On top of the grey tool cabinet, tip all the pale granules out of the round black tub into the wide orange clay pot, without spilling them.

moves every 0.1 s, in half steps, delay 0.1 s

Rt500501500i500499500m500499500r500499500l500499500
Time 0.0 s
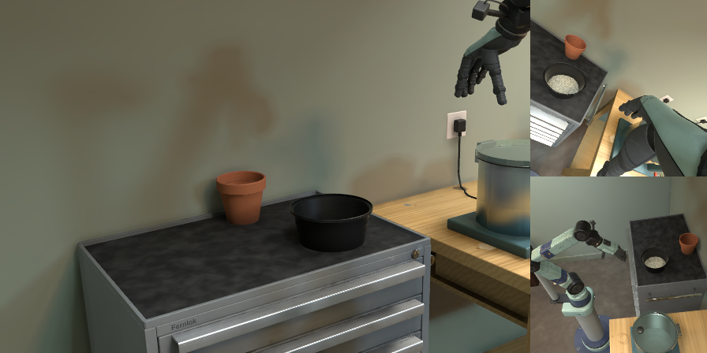C517 R605563573500600500458500591096t515488623i521606624m504606625r487607622l472604602e657557474

R493502504t500512501i500488501m500488500r500488500l500491505
R483504507t500511501i500487501l500492504
R461510518t500515501i500487501m500488500r500489500
R435516527t500513500i500488500m500488500r500489500l501490504
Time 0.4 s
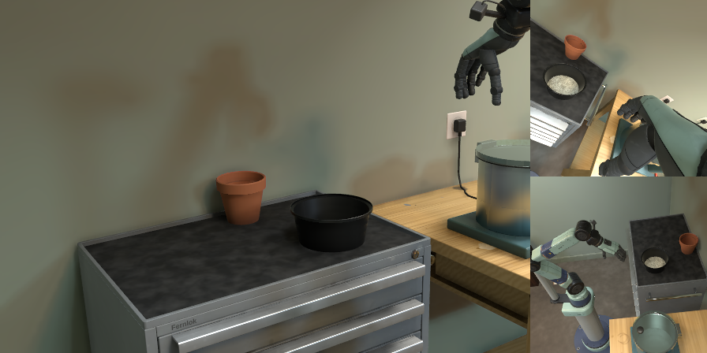C517 R603563573500600500458500591081t515498624i521594625m504596625r487596622l472596607e657556474

R409524539500498500500t500513500i500488500m500488500r500488500l500487502
R391528548502498501500t500512500i500490500m500488500r500488500l500487501
R380532554503496503500t500512500i500489500m500488500r500488500l500490500
R376534555505494503500t500499500i500499500m500499500r500493500l500497499
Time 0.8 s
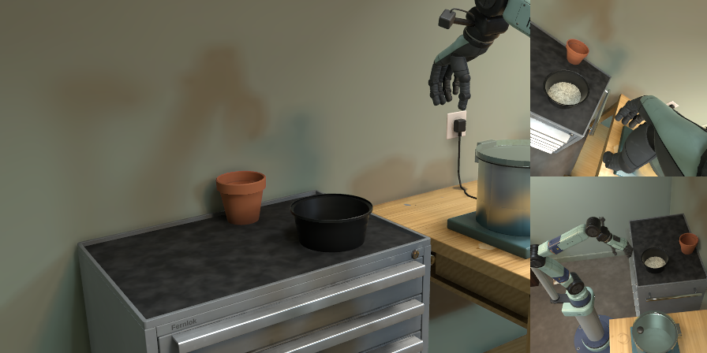C517 R589567579500600500457500590053t515513624i521580626m504582625r488582622l473581609e649553479

R376536555506492505500t501510499i500494499m500497499r500494500l500497500
R376536555506492505500t500502500i500496500m500495500r500495500l500496500
R376536555506490507500m500495500r500496500
R376536555509488508500t499501500m500496500
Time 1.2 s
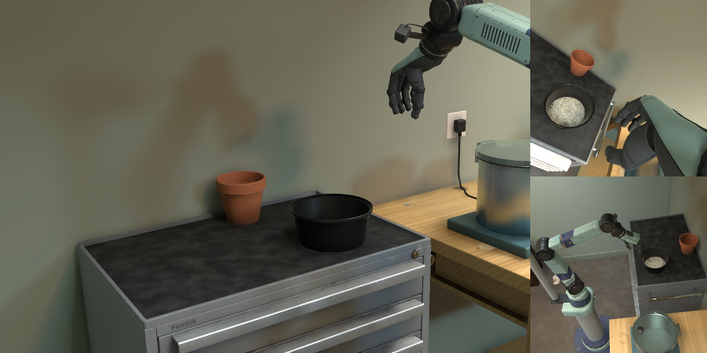C517 R569573588498600503454497589040t515520624i521574625m504576625r488574622l473576609e636550486

R378538554509488508500t500511498i500494499m500498499
R378538554510488507500t502524494i500488497m500495498
R378540554511486509500t501505499i500497499m500498500
R378540554511486509500t500492502i500505501m500500501
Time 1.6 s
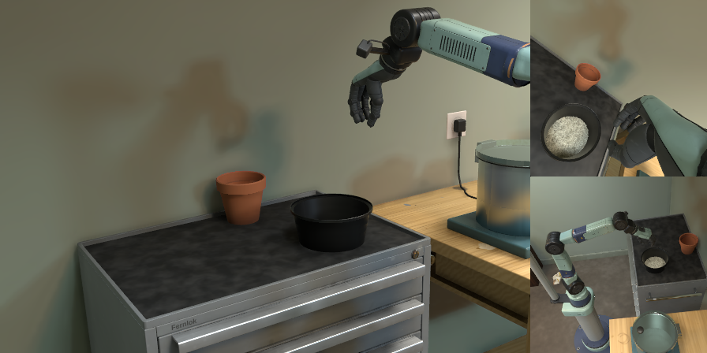C517 R549579597494600507448491585019t516534621i521565624m504571624r488573622l473575609e622549493

R378542554511484509500
R378542554511484509500t499491502
R380546554511484509500e415522550
R383548555512482511500e419526551
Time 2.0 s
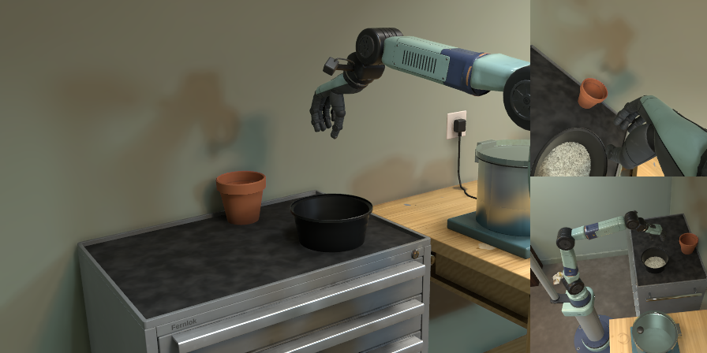C517 R529585606488599512441483579035t515522625i521572626m504572625r488573622l473575609e608551500

R383550555514482513500
R385552556514480513500
R387556554517476514500
R391562555517474516500
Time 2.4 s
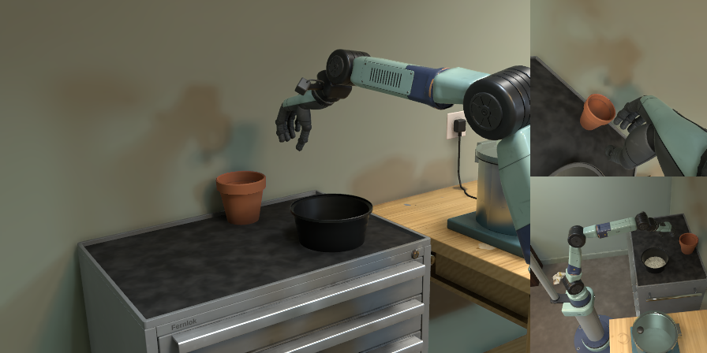C517 R509593615481597517434474571036t515522625i521572626m504572625r488573622l473575609e595555509

R402564551517474516500
R420566546517476514500
R444556535514482513500
R464546525509488508500
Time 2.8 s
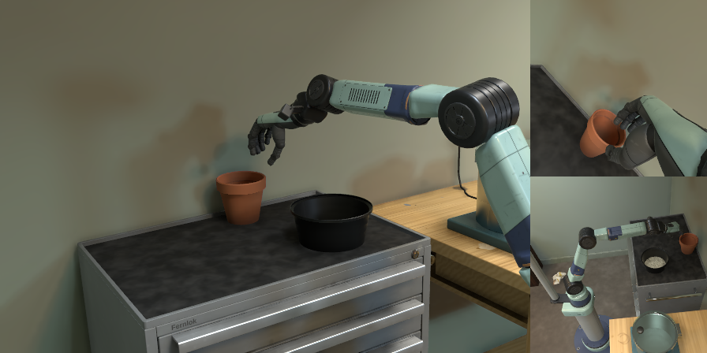C517 R493603623471593522427463558036t515522625i521572626m504572625r488573622l473575609e588561521

R481532514506494505500
hold
hold
hold
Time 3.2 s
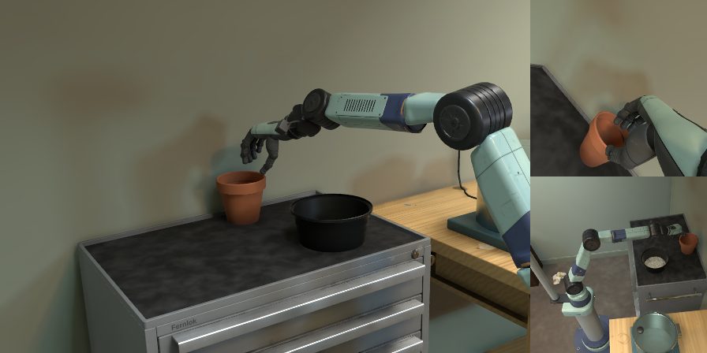C517 R490608626468591524426460554036t515522625i521572626m504572625r488573622l473575609e587564526

hold
R500500500
R499508502
R495522504
R490546509499498502500
R486566515
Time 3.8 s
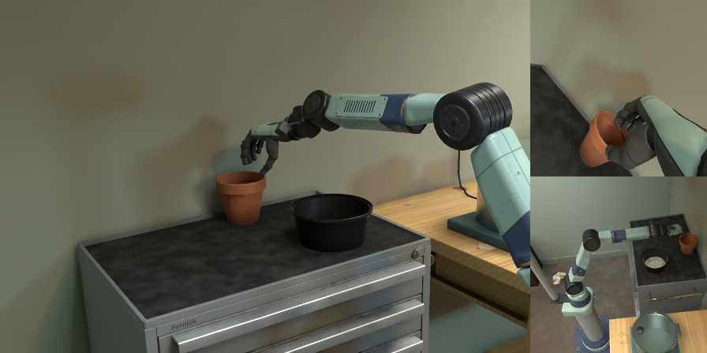C517 R489609626468591524426459554036t515522625i521572626m504572625r488573622l473575609e587564527

R485578519
R485578519
R489568518
R492560515t500506500i500494500m500495500r500495500l500495500
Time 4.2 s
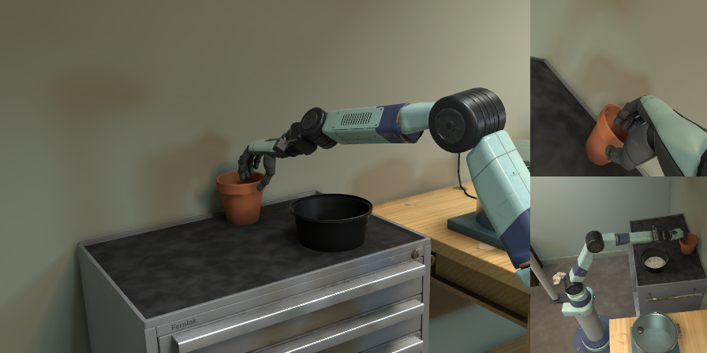C517 R487620628466591524426459554036t515522625i521572626m504572625r488573622l473575609e586567532

R493546512
R494536508m500495500r500495500l500495500
Rt500508498i500496499
R499510502t500501500i500499500
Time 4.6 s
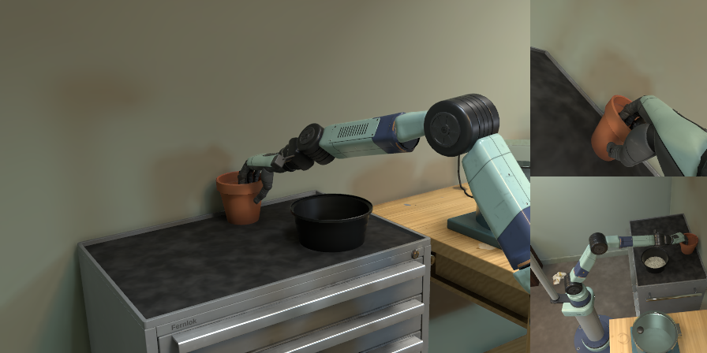C517 R486629631466591524426459554025t515527625i521567626m504568625r488568622l472570609e586570536

Rt500499500
hold
hold
Rt500504500i500494500m500495500r500495500l500495500
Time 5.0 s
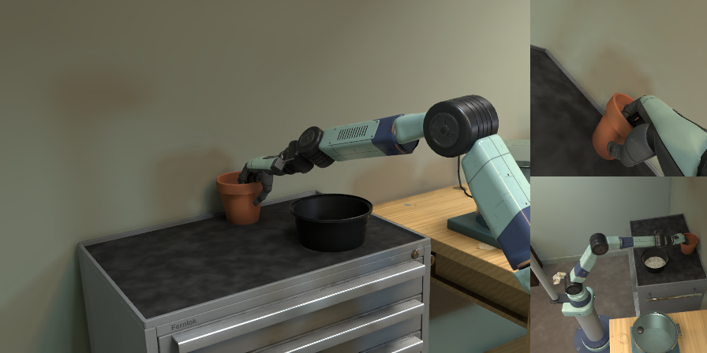C517 R486630631466591524426459554024t515528624i521566626m504567625r488567622l472569609e586570537

R499502498
Ri500494500m500495500r500495500l500495500
Rt500504500i500499500m500495500r500494500l500494500
Rt500504500m500495500r500495500l500495500
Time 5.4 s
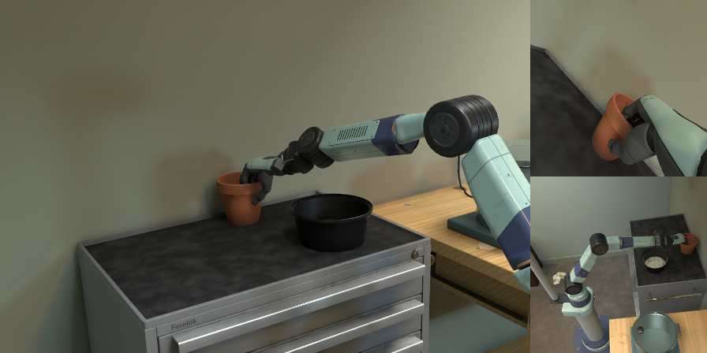C517 R485630631466591524426459554014t515532624i521561626m504561625r488562622l472564609e586570537

Rt500504500m500495500r500494500l500494500
Rt500504500m500495500r500494500l500494500
Rt500499500m500495500r500494500l500494500
Rm500495500l501499500
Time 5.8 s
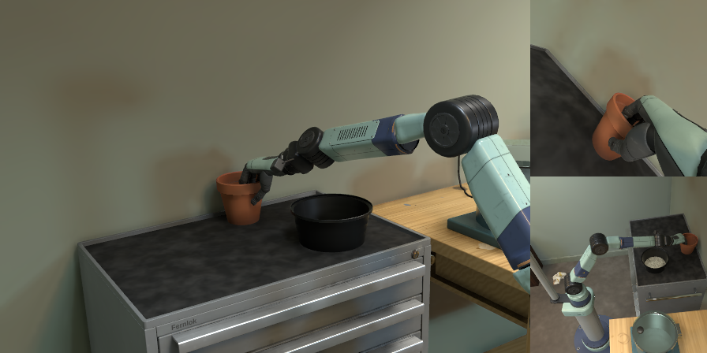C517 R485630631466591524426459554009t515535625i521562626m504555626r488554622l472557610e586570537

R502500499t500509497i500494498m500499499l501498499
R503498497t502524491i499486495m500496497l501498499
R506496492t504535483i499480492m500494495
R510492485t502527488i499484494m500495497
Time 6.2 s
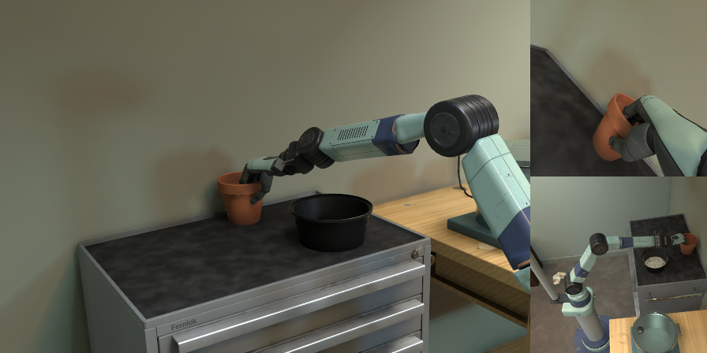C517 R486631630466591523426459554004t516537624i521560625m504552624r488551622l473555609e586570537

R514492477t503529486i499481492m501495497
R515492473t503531484i499479491m501494496l500497499
R516496470t503534481i500477490m501492496
R516498470t501532482
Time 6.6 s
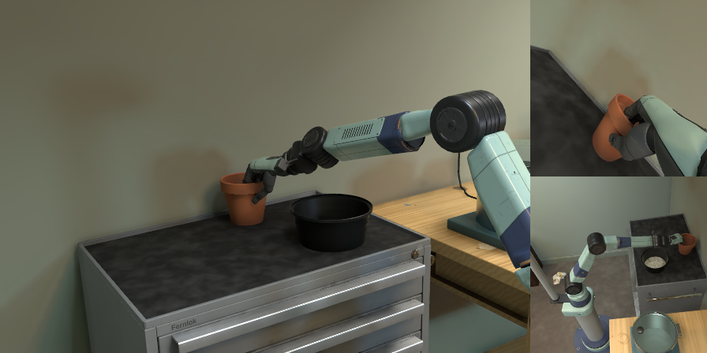C517 R488630627466591523426459554000t519541623i518559625m504552624r488552622l474555609e588568535

R519502472t499530484i503477490m501490495
R516504477t496527485m501489494l498498500
R511504482t494524487
Rt492522487i504476489
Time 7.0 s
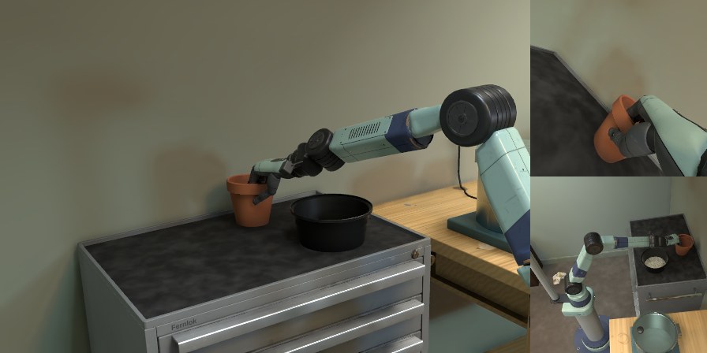C517 R490630623466591524426459554000t524547620i516559625m504552624r488551622l473553609e592565532

R503502495t491522487l500499500
Rt490523487
hold
Rt488523487l501500500
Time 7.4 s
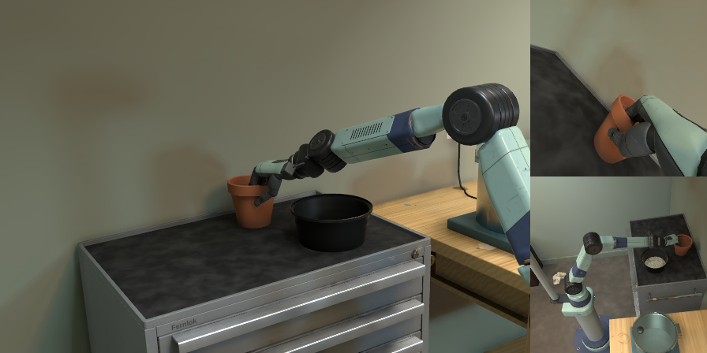C517 R491630622466591524426459554000t524547621i518558625m505551624r488551622l473552609e593564532

Rt487523486m500490494
R500500500t495512495i502487495m500495497
Rt501500500i500499500m501500500
Rt500498500i500502500m501503500r500502500l499502500
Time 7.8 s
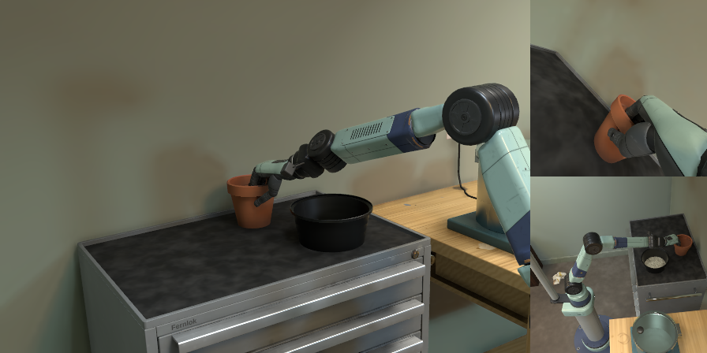C517 R491631622466591524426459554000t525546621i518559625m503551623r488551622l474553609e592564532

Rt499496500i499504500m501505500r500505500l500502500
Rt495487501i500511500m500510500r500517500l498515500
Rt491478502i501518500m500513501l499520500
Rt491479502i502514500r500510499l499517500
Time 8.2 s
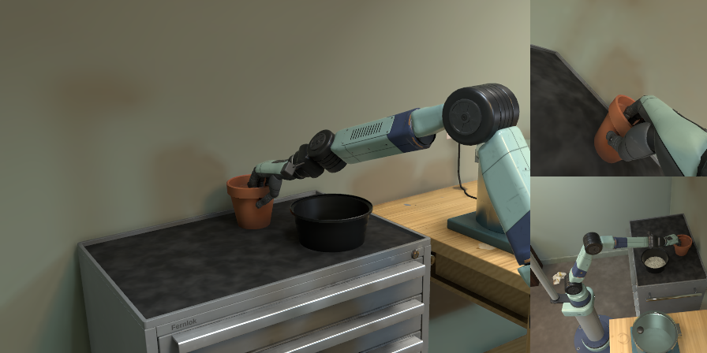C517 R491630622466591524426459554009t523538622i517566625m505558624r487561622l473561609e593564532

Rt494488502i502504500m500511501r500508500l500510500
Ri502497500
hold
Rt499500500i501498500
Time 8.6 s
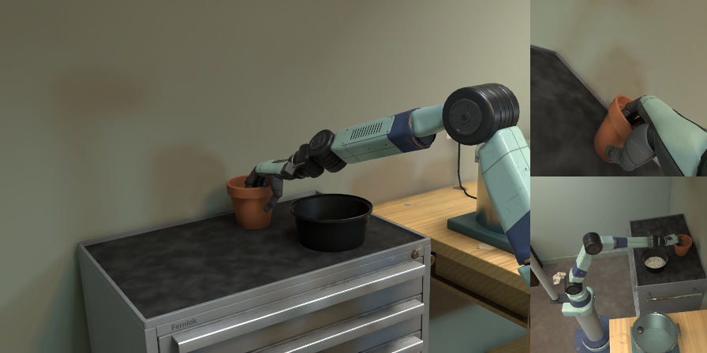C517 R491630622466591524426459554036t516521624i520573625m504571625r487572622l472575609e593564532

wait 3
R501494498
R503486495
R505470490
R508452485e498484463
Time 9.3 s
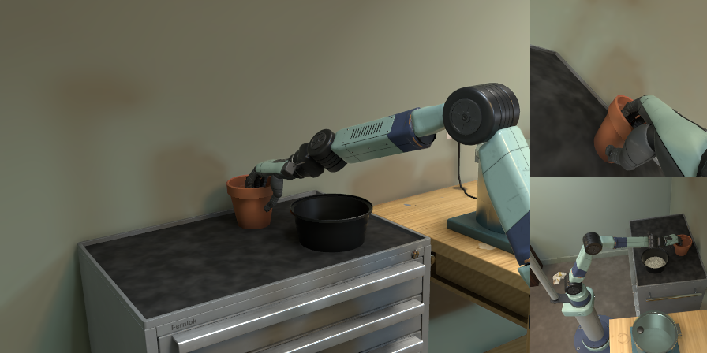C517 R491630621466591523426459554035t515521624i521572625m504572625r487573622l473575609e593564531

R516432477
R527416465
R546412451499502498500
R567424439
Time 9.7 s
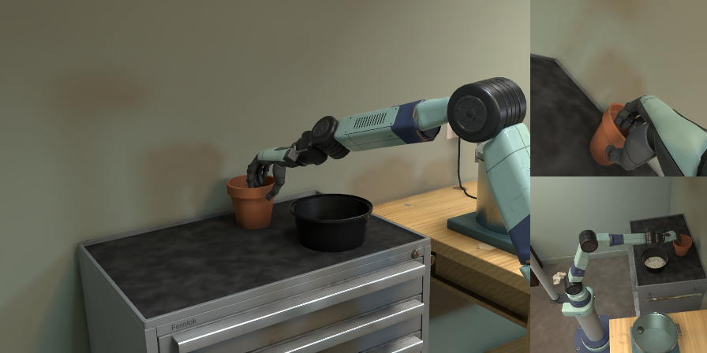C517 R493620618466591524426459554035t515521624i521572625m504572625r487573622l473575609e594561524

R586442425499504496500
R600458421497504497500
R603470416497504497500
R607480417497504497500
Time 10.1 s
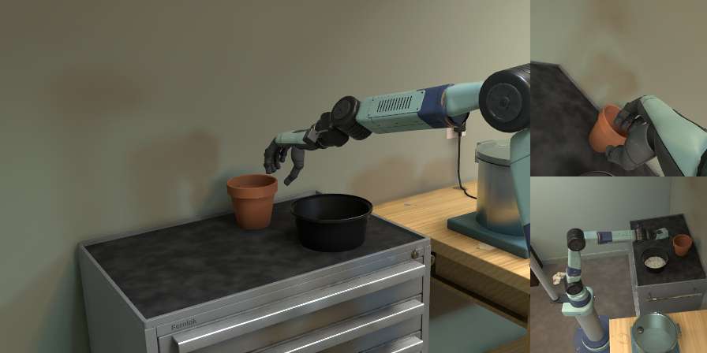C517 R506610607468592524427460555035t515521624i521572625m504572625r487573622l473575609e604553511

R607488417499504496500
R609496416499504496500
R609506418497504497500
R610516420497504497500
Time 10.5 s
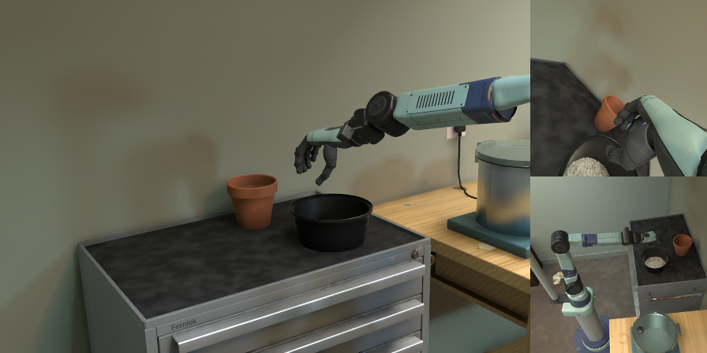C517 R523607594470592524428461557035t515521624i521572625m504572625r487573622l472575609e620549496

R602532429497504497500
R587548441496504495500
R563554459
R538550479
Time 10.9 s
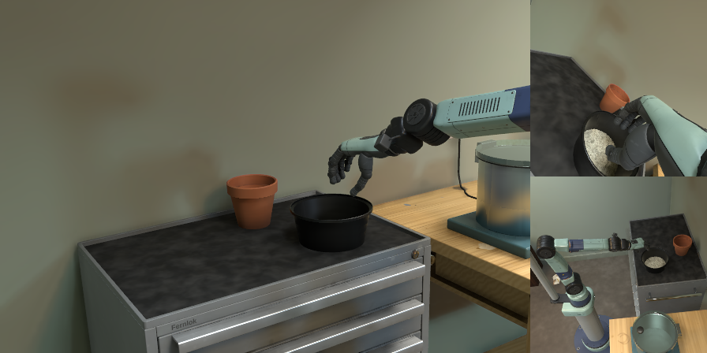C517 R540611582471593524429463559035t515521624i521572625m504572625r487573622l472575609e634550483

R519536492499502498500
R506522498
hold
hold
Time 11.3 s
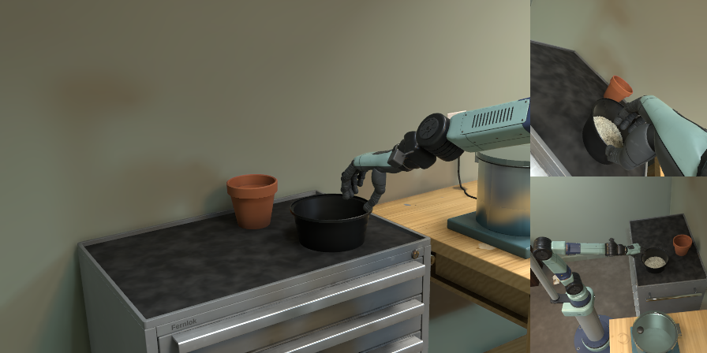C517 R545618579473593523429464560035t515521624i521572625m504572625r487573622l472575609e636550481

hold
hold
R499508504
R498520507
R493540512
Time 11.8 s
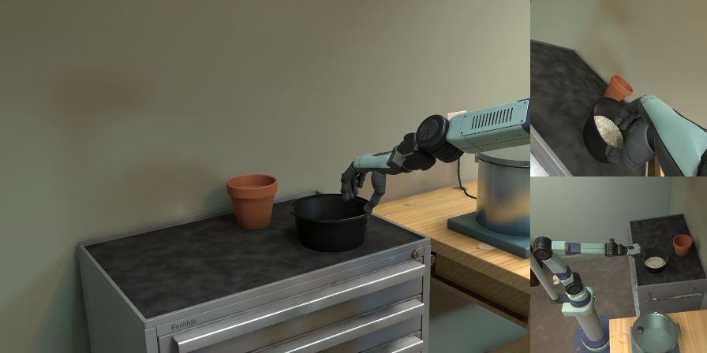C517 R545618579473593523429464561035t515521624i521572625m504572625r487573622l473575609e636550481

R490558517
R489568520501498502500
R489568520
R492562517500500500500
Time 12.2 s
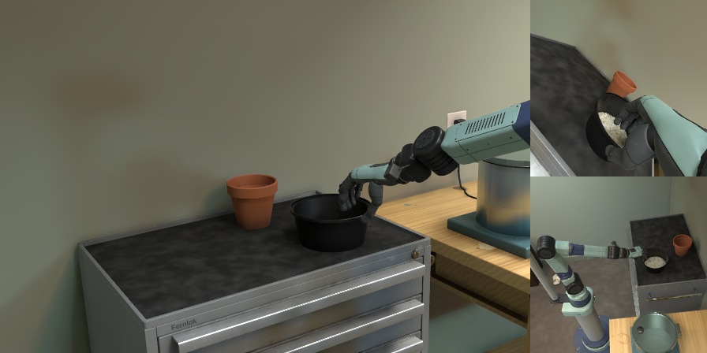C517 R544626582473593523429464560035t515521624i521572625m504572625r487573622l472575609e632550486

R492552517t500505500i500496500m500496500r500494500l500495500
R496542514
R496532509i500496500m500496500l500495500
Rt500502500i500499500m499500500l500497500
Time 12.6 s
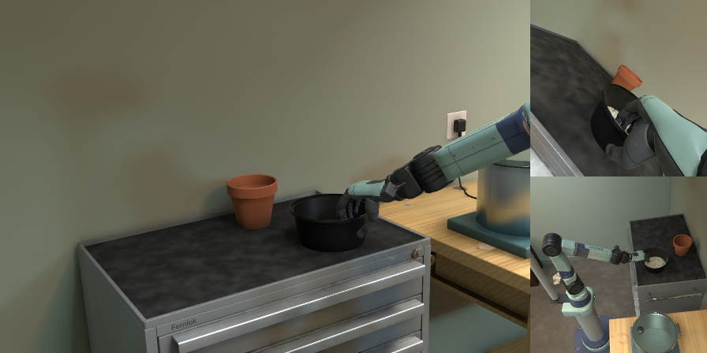C517 R542635584473593523429464560029t515525624i521569625m505569625r487568622l473571609e626549491

R499508502t501513496i500493498m500497499
Rt500505499i500498500m500499500
Rt501513496i500493498m500496499
Rt500497501i500501500m500501500
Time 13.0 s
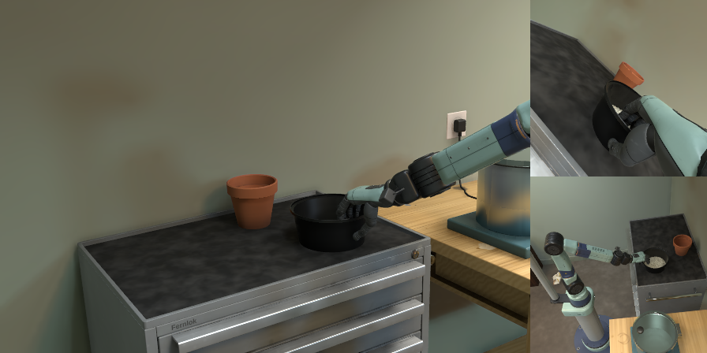C517 R542638585473593523429464560017t516534622i521564624m504566624r487567622l473569609e624549492

Rt500507498i500496499m500498499
R500502500t499491503i500501502m500497501r500494500l500495500
R500506500m500497501
R500508500i500499501m500497501r500494500l500495500
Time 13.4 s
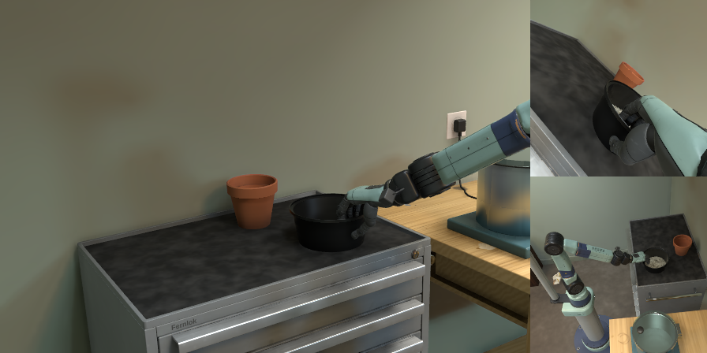C517 R542638585473593523429464560012t516536622i521562624m504565624r487566622l473568609e624549492

Ri500495500m500496500r500494500l500495500
Rm500495500r500494500l500495500
Ri500495500m500495500r500494500l500495500
Ri500495500m500495500r500494500l500495500
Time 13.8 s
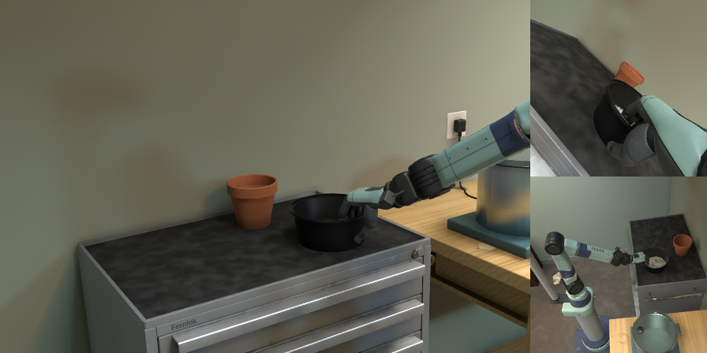C517 R542639585473593523429464560017t515528624i521559625m504560625r487557622l473561609e623549493

Ri500495500m500495500l500495500
Ri500494500m500495500l500495500
Ri500495500m500495500
R500494500t501510498i500496498m500499499
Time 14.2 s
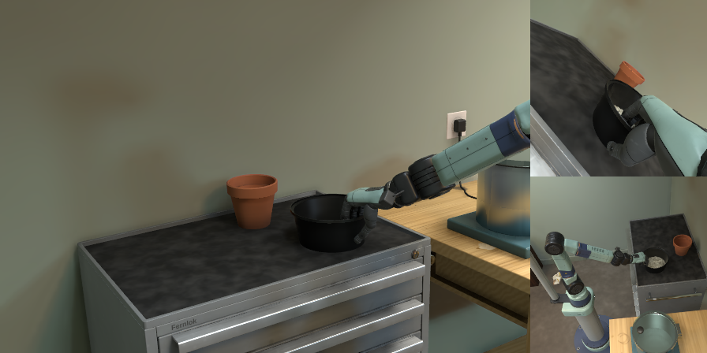C517 R542639585473593523429464560011t515528625i521554626m504554625r487552622l473555609e623549493

R500484500t502523493i499490495m500496497
R500466500t504535486i499484492m500493496
R500446500t504537482i499480490m501491496r500496500l500496500
R500438500t504533483i499477488l501496499
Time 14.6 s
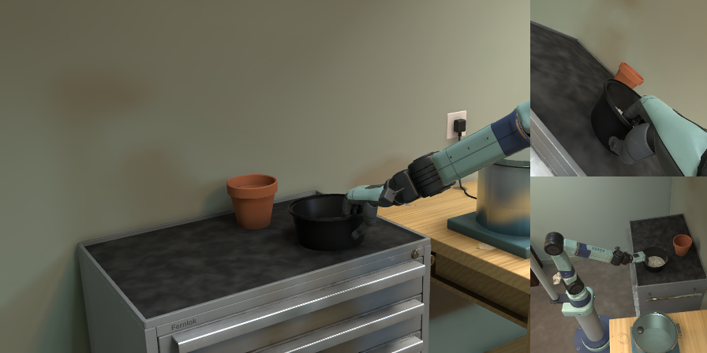C517 R542637585473593523429464560000t516537623i520551625m504550623r487551622l472554610e624549492

R500440500i499474487m501491496l501496498
R500454500r500498499l501496499
R500472500l500498499
Rt502533483
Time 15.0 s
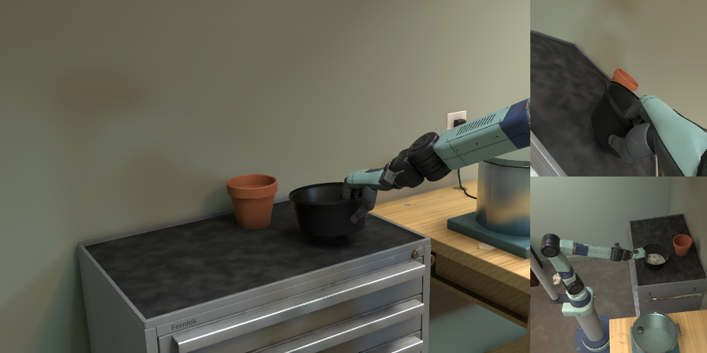C517 R542628585473594523429465560000t517537623i521551625m506548624r487548622l473551609e629549489

hold
R500498500502500501500
hold
hold
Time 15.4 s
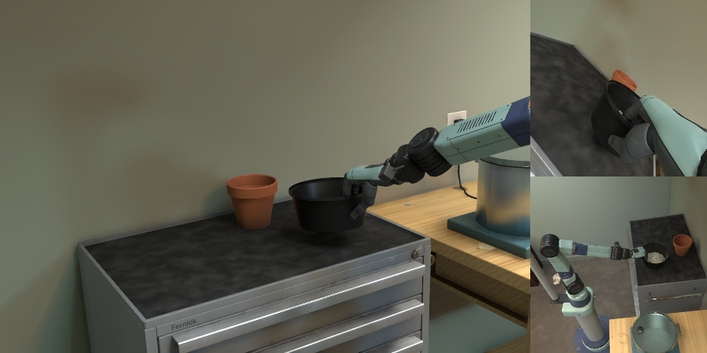C517 R542626585473594523429465560000t517537623i521551625m506548624r487547621l473551609e629549489

hold
hold
hold
R499488498
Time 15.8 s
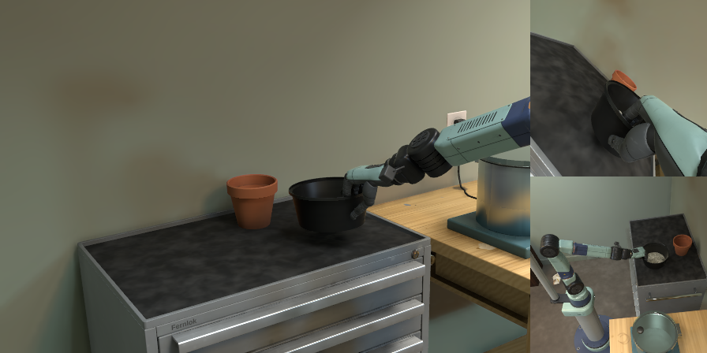C517 R542626585472593523429464560000t517537623i521551625m506548624r487547621l473551609e629549489

R500474500t501533483l501498499
R495450504
R489428512502500501500
R476408526505500503500
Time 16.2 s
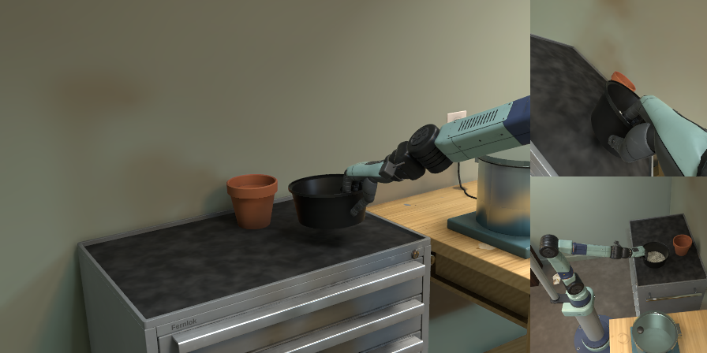C517 R542623585472593523429464560000t517537623i521551625m506548624r487547621l474551609e630549488

R462396540507500504500
R444396558509498504500
R433406570510498499500
R435426571513498488500
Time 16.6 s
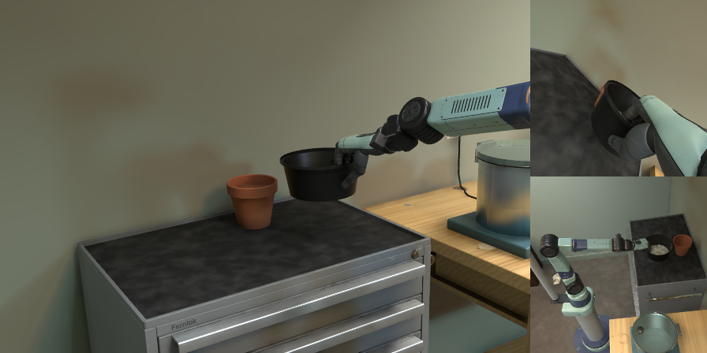C517 R536608591471592526429461559000t517537623i521551625m506548624r487547621l474551609e628549489

R442446567518500476500
R453462560523500466500
R458472556526500461500t500533484m499492495l500499500e428508531
R463478552526500461500
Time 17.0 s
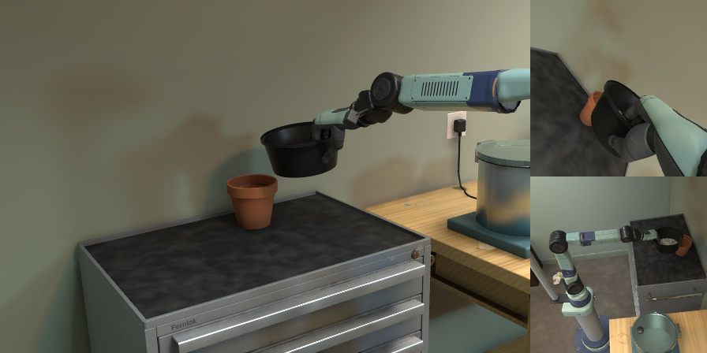C517 R527598602481592533425465555000t517537623i521551625m506548624r487547621l474551609e617550497

R462482549526500459500
R464486548526502459500
R465490546525502457500
R469494544523504458500
